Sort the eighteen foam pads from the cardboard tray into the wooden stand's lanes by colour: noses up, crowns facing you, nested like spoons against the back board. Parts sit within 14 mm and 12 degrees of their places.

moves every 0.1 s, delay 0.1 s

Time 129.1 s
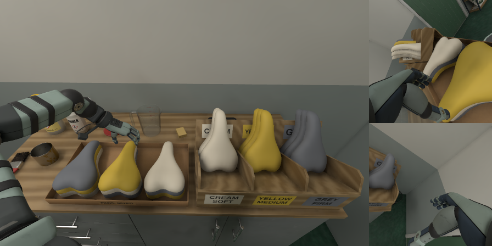C541 R633552280500600500574500567081t513490603i518589604m503590605r489590602e552507235 L439630366500600509400499502071t513502604i518419605m503419605r490418602e401557302 E523541

L498503499500499501500
hold
L501498498500500500500
hold
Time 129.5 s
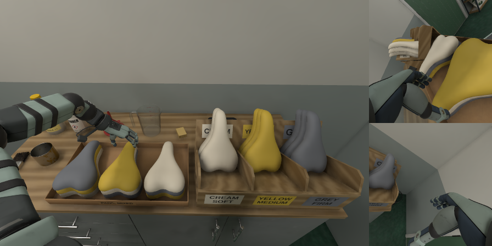C541 R633552279500600500574500567081t513490603i518589604m503590605r489590602e552507235 L438632367499600508400499501071t513502604i518419605m503419605r490418602e401558303 E523541

hold
hold
hold
L502499498
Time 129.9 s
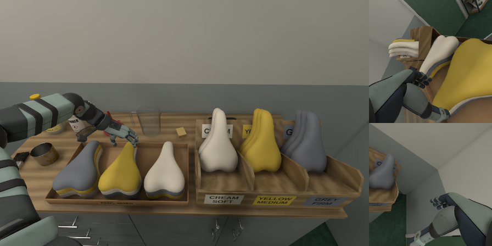C541 R633552280500600500574500567081t513490603i518589604m503590605r489590602e552507235 L438632367500600508400500502071t513502604i518419605m503419605r490418602e401558303 E523541

L503498497
hold
hold
hold
L500506499
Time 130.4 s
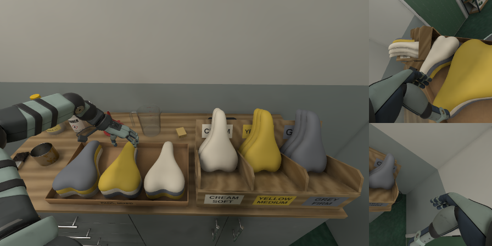C541 R633552280500600500574500567081t513490603i518589604m503590605r489590602e552507235 L439632366500600508400500501071t513502604i518419605m503419605r490418602e401557303 E523541

L500514499
L499521499501500499500
L499523499501500498500t500497500i500502500m500502500r500502500
L499519499t500495500i500501500m500501500r500504500
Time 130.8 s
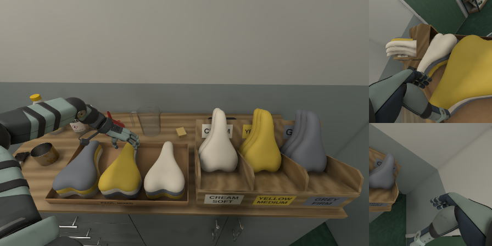C541 R633552280500600500574500567081t513490603i518589604m503590605r489590602e552507235 L438638366500600508400500502071t513502604i518419605m503419605r490418602e401560304 E523541

L500512499t500488501i500505501m500503500
L501505499t499499500i500502500
Li500502500
hold
